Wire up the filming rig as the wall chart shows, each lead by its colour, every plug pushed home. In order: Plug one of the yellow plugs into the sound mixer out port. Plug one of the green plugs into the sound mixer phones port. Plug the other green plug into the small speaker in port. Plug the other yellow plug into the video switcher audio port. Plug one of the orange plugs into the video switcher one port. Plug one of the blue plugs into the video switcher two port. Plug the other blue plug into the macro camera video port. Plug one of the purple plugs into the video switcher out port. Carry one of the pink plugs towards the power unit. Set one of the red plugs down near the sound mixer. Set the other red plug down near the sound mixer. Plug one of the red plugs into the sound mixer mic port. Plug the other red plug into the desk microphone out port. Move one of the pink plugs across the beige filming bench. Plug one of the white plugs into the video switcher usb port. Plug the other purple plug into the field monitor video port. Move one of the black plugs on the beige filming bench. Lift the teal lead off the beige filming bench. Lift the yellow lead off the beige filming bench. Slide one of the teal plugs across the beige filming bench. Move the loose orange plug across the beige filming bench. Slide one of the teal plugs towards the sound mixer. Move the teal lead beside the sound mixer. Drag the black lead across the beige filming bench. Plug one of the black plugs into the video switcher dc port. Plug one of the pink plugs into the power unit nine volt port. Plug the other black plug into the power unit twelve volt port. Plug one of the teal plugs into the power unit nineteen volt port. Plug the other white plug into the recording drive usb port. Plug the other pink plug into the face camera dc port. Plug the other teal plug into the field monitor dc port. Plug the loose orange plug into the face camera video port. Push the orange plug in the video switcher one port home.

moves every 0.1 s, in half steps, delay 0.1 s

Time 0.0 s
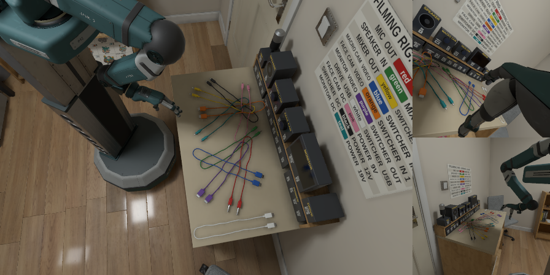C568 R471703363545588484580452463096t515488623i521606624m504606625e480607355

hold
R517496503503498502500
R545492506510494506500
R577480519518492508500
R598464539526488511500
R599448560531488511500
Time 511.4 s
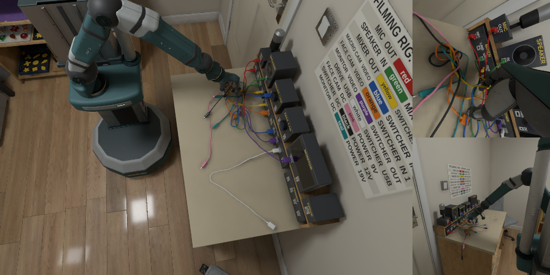C568 R538728398518591464589500545027t515518625i515576626m506544574e434625402

R500498500503502499500
R501496503513514501500
R501492505525528501500
R501490505536540502500
R500490507541548501500
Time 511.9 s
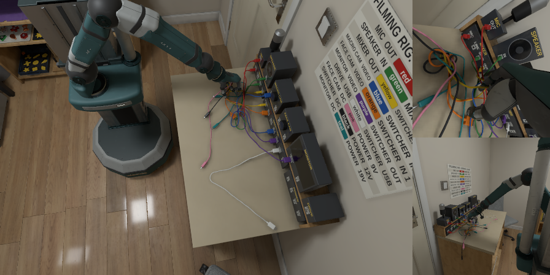C568 R538727399513595473595496532026t515518625i515575626m506544574e434625402

R500490507543550502500
R500492507543550502500
R500492507543550502500i500500499
R500494507541550501500i500501500
R499496506536544502500i500501500
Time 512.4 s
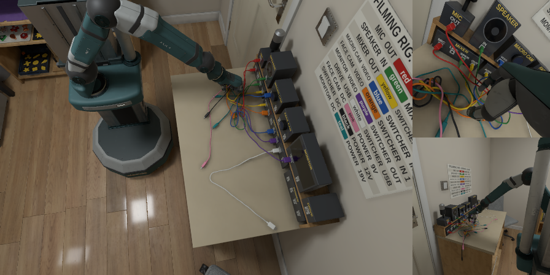C568 R538725402506600507599495485026t515518625i515574625m506544574e433625402

R497498505529534503500
R498498503516520500500
hold
hold
hold
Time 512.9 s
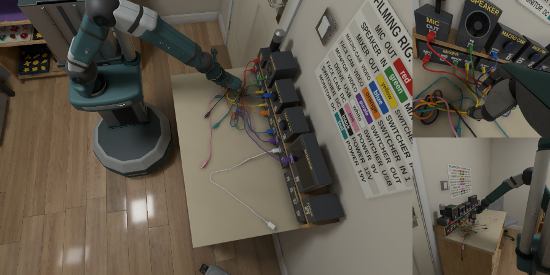C568 R538724404509597523594500465026t515518625i515575625m506544574e433624402

R498480499
R498464499
R498468499
hold
hold
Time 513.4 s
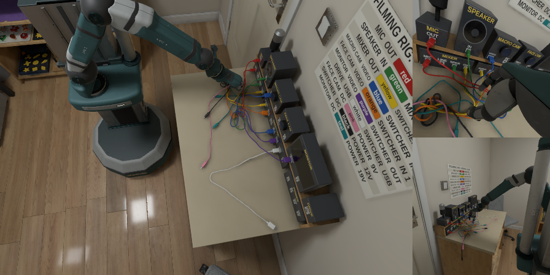C568 R538719403509597523594500465027t515518625i515575625m506544574e430623402

hold
hold
B495500500
B485500500
B473500500
B463500500
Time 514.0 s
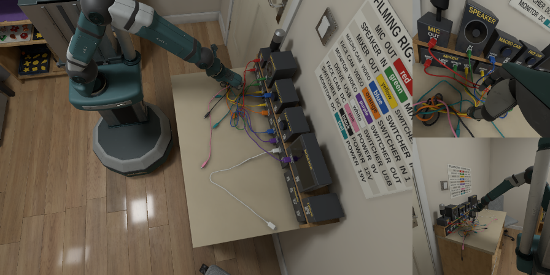C568 R538719405509597523594500465026t515518625i515575625m506544574e430623404

B454500500
B446500500
B439500500
B434500500
B431500500
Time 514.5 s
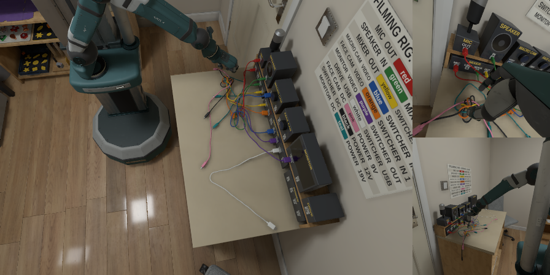C568 R533719430509597523594500465026t515518625i515575625m506544574e426623429

B430500500
B430500500
B433500500
B437500500
B444500500
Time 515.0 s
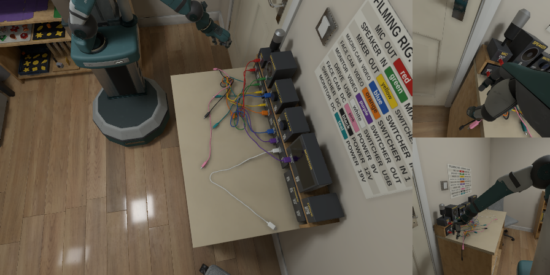C568 R528719466509597523594500465027t515518625i515575625m506544574e420623464

B452500500
B461500500
B471500500
B482500500
hold
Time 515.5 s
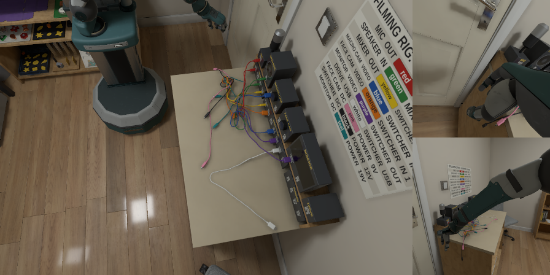C568 R524719489509597523594500465027t515518625i515575625m506544574e416623487

hold
R500500493t500502500i500499500 B500500500
R497502470501508498500t500506500i500495500
R492504438504516498500
R491506400505526499500t500505500i500495500
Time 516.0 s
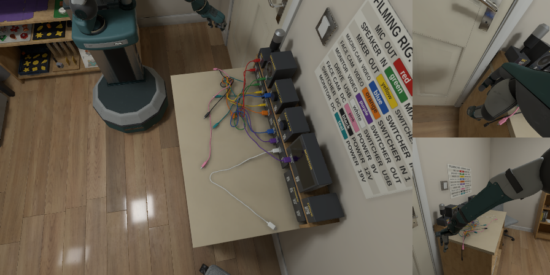C568 R523720488510597523593499463024t515520625i515574625m506544574e416623488

R489508376506532497500t500505500i500495500
R486510365505534496500t500505500i500495500
R484510361505534496500t500505500i500494500
R485508359505534496500t500505500i500494500
R485510359505534496500t500505500i500494500
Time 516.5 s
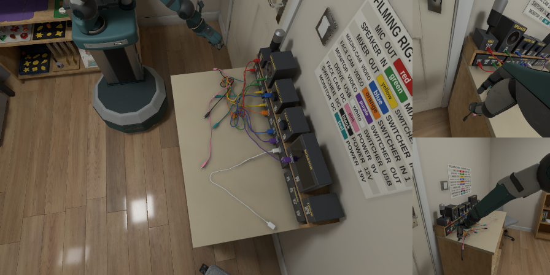C568 R521722459519595524580500440012t515528625i515566626m506544574e415623479

R485510359505532496500t500505500i501494500
R487512360503532495500t500505500i501494500
R496522364503528495500t500505500i501494500
R504532370502524497500t499505500i500494500
R510538392501516498500t499506500i500494500
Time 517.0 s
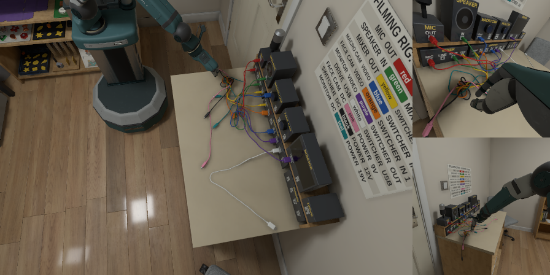C568 R519725424529593522560500420000t516535625i516557626m506544574e418629467

R514536413498512499500t500506499
R514532432498508499500t501503499i501496499
R512526444498506499500t501508497i502491497m500500498
R505516468t501505498i501495498m500500497
R500506488t500505499m500500497
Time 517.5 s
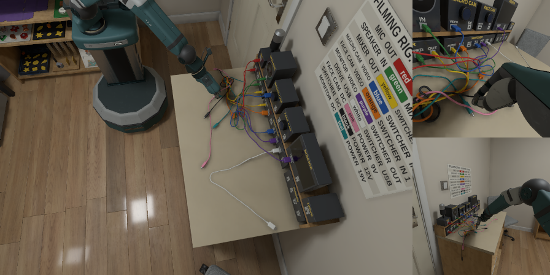C568 R523733403532593520551501414000t515540624i517550625m506544574e426640456

Rt500504500i499499500m500500498
Rt500505499i500501500
Rt500504499i500502501m500500501
Rm500500502
Rt500504499
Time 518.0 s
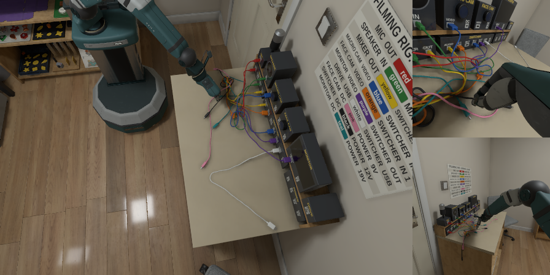C568 R523734401532593519551500414000t515539625i517550625m506544571e426641456

Rt501506498i501496499
Rt501506498m500500498
Rm500500497
Rm500500497
R503508502m500500498
R506522506m500500498
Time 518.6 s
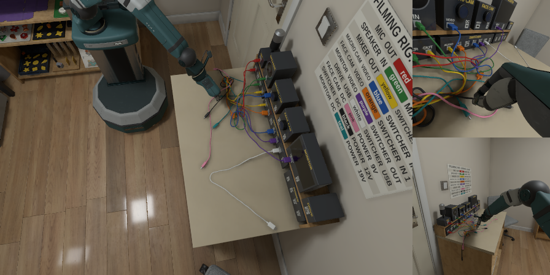C568 R523734401532593519551500414000t515541624i518551626m506544570e426641456

R507532509500498500500t500505498
R507532509i500497498
R505522507t500504498
hold
Rt501506498i501495498m500500501
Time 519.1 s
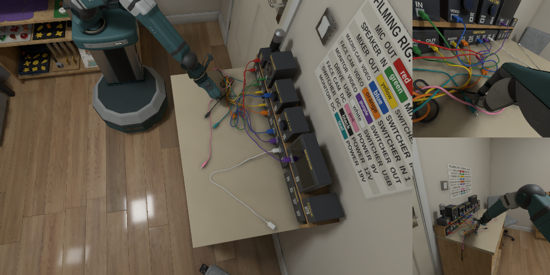C568 R525741403532593520552500414000t514539624i517550625m506544568e429644455

Rt502514496i502488495
Rt502521493i503482492m500500498
Rt503522492i503483492m500500497
R499500502t503520493i502485493m500500498
R497500505t503508497i501496498m500500502
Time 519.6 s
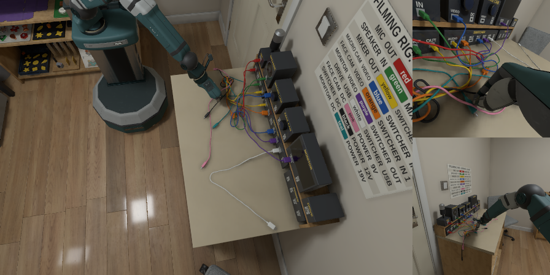C568 R525741403532593520552500414000t513540624i517548625m507544567e429644455

R496500507t503494499i499510500m500500506
R495500509500498500500t502488500i499512500m500500507
R495500509i498513500
R495500509
R494502506
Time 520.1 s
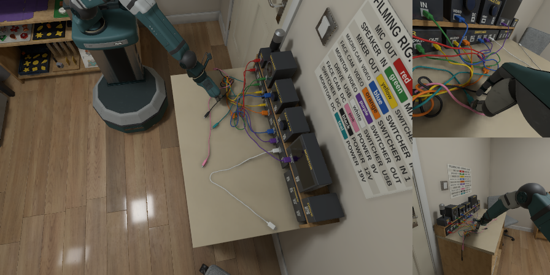C568 R524741405532593520552500415007t515531624i516562625m507544574e428643456

R494504506
R497504505
R498506503
R500510500
R500514500
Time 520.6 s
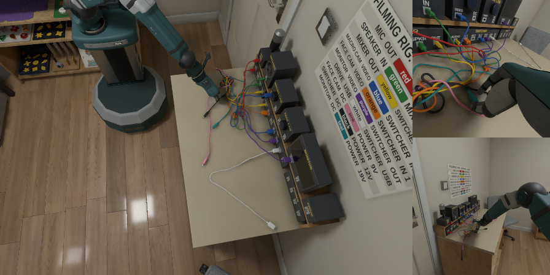C568 R523742406532593520553500415010t515529624i515564625m507544574e428642456

R500512500
hold
hold
hold
hold
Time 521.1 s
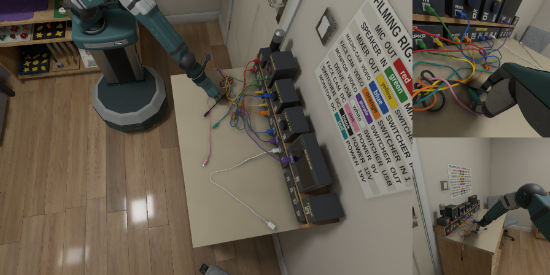C568 R523744406532593520553500415010t515529624i515564625m507544574e429643456

Rt500505500i501496500
Ri500496500
Rt500505500
Rt499505500i500496500
Rt499505500
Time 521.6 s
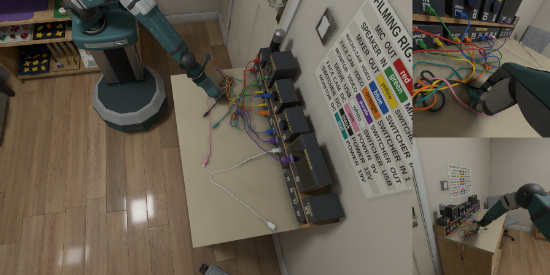C568 R523744406532593520553500415005t516532625i515561625m507544574e429643456

Rt500505499i501496499
Rt501516495i503486495m500500498
Rt502525491i504478491m500500497
Rt502526490i504476490m500500497
Rt502524490m500500497
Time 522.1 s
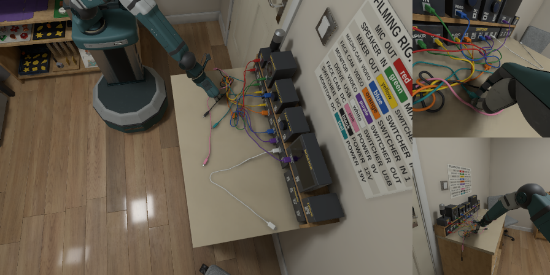C568 R523744406532593520553500415000t516537624i517557625m507544572e429643456

Rt502524490m500500497
Rm500500497
R499504497501502498500t502525489m500500497
R499502497505510491500
R499498495507518483500m500500497
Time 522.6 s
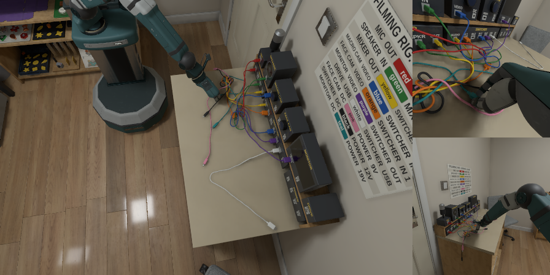C568 R523744406533592520551500414000t516537624i516557625m507544567e429643456

R501498491509522477500
R502496489511524474500t502517494i503482493m500500497
R503498490510522471500t503511497i502488496m500500497
R504498489508522470500m500501498
R504500489509520468500
